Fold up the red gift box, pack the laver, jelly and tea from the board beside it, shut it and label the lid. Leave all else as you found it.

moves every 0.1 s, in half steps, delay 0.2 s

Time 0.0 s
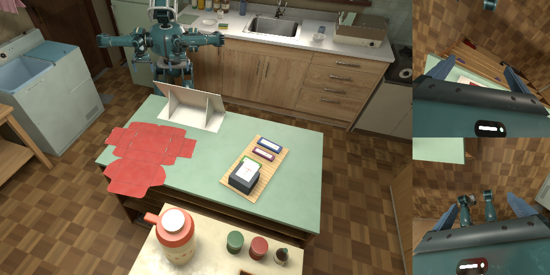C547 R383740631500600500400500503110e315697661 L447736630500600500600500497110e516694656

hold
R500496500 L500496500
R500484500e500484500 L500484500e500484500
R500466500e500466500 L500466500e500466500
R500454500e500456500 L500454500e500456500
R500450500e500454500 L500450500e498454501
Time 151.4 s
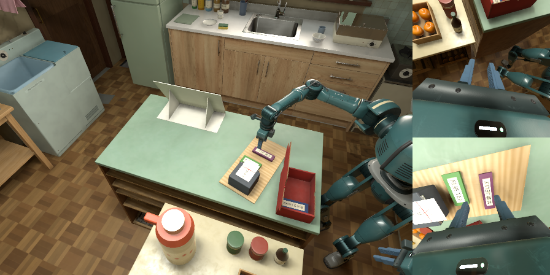C547 R569747464500600500556500583057e631690507 L648733321462582543576500565030e742698280

hold
R511512502500502500500
R520528506500504500500
R529548507500506500500e512510521
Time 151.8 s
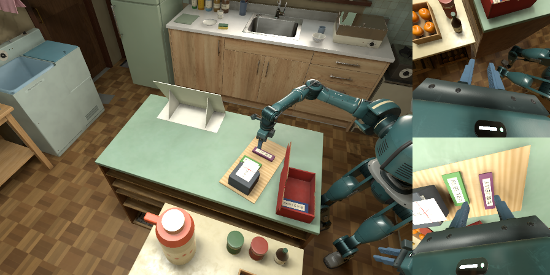C547 R569747464500600500556500583057e631690507 L648733321462582543576500565030e742698280

R533564510499506498503
R522568507
R508562504500502500500
R502552499
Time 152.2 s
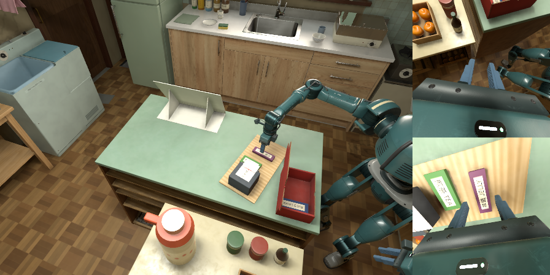C547 R575758465500600500559500580060e634692511 L648733321462582543576500565030e742698280

R502544499
R500528500
R500516500
R499508498
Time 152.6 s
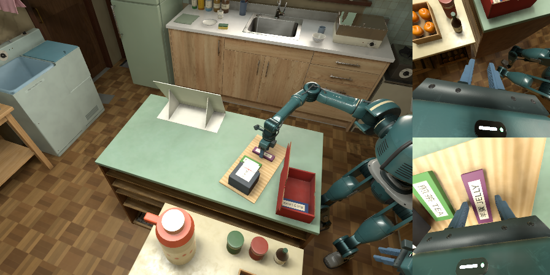C547 R576769466500600500560500580060e633697511 L648733321462582543576500565030e742698280

hold
hold
R500498500500500500496
hold
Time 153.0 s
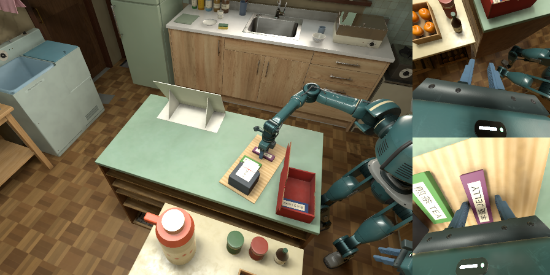C547 R576771465500600500560500580060e633698511 L648733321462582543576500565030e742698280

R500500500500500500496
hold
R500500500500500500496
hold
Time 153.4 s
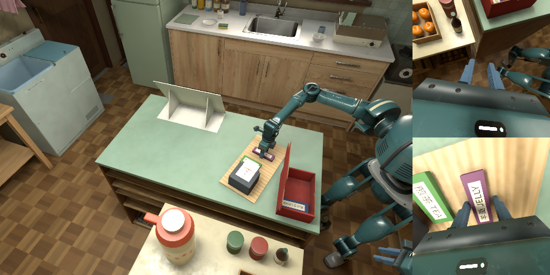C547 R576771465500600500560500580052e633698511 L648733321462582543576500565030e742698280

R500500500500500500496
hold
R500500500500500500496
hold
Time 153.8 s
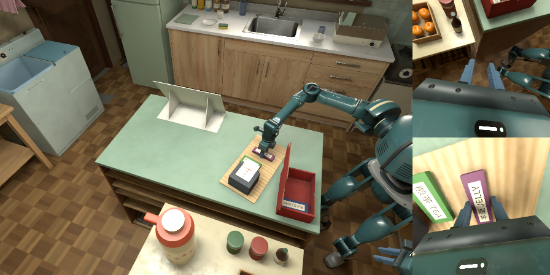C547 R576771465500600500560500580044e633698511 L648733321462582543576500565030e742698280

R501500502500500500496
hold
R500500500500500500496
hold
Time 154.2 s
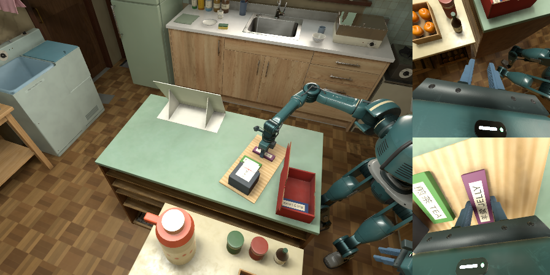C547 R576771466500600500560500580040e633698511 L648733321462582543576500565030e742698280

hold
R500486500
R502472499
R512452499
R529442500500498500500
R558438500500494500500
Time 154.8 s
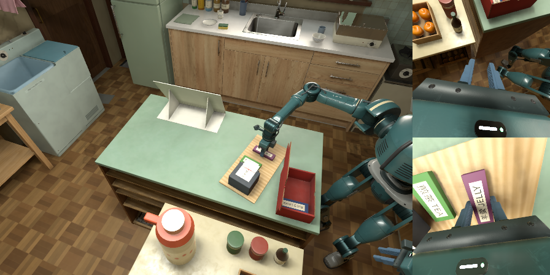C547 R576768465500600500560500580040e633697511 L648733321462582543576500565030e742698280

R583442498499492498500e540476546
R594444498499492498500
R595446499501494497500
R595446499501492497500
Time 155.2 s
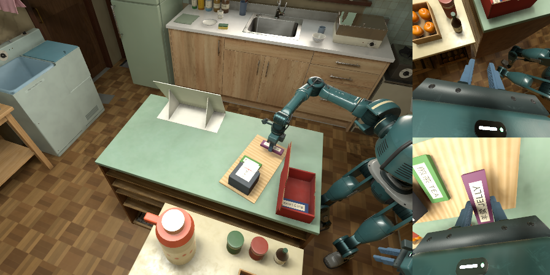C547 R587755465499600500557501582040e640692519 L648733321462582543576500565030e742698280

R597444498501492497500
R597446498501492497500
R590448495499492498500
R578456487499492498500
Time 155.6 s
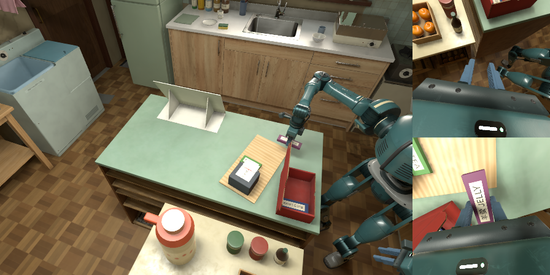C547 R605745465499600500553500585040e649690528 L648733321462582543576500565030e742698280

R564466477501492497500
R551474464501492497500e486478486
R536484452502492499500e472470475
R518494440500492500500e456474459
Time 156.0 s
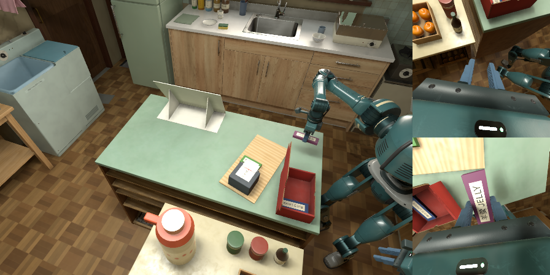C547 R623734463499600500548500588040e654689531 L648733321462582543576500565030e742698280

R501504430499492498500e446476447
R487516418499494498500
R474524409500494500500
R468526404500492500500
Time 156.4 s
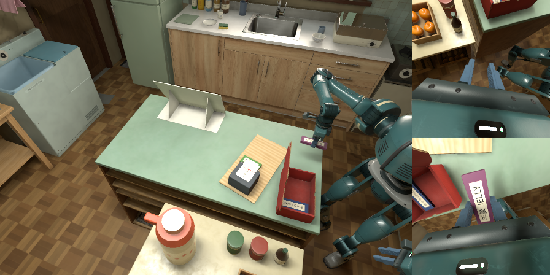C547 R629732452500600500542500591040e645683523 L648733321462582543576500565030e742698280

R464528402498492501500
R464528402498492501500
R461530401499492503500e457504402
R461530401499494503500e466504401
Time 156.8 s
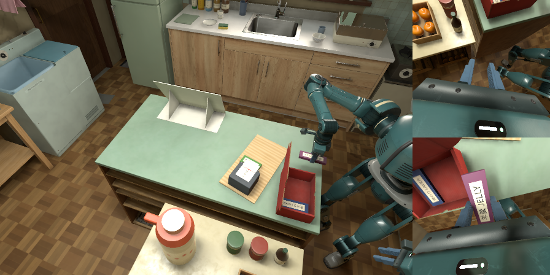C547 R622738429501600501536499593040e631681504 L648733321462582543576500566030e742698280

R460528404498494501500e473508405
R460528421498494501500
R457528442499494503500
R460524472
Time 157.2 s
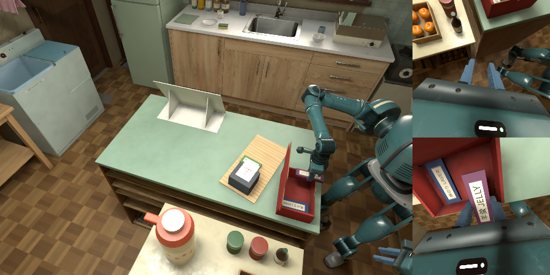C547 R615744408501600501532499595040e623683482 L648733321462582543576500566030e742698280

R468516495
R482508505498500501500
hold
hold
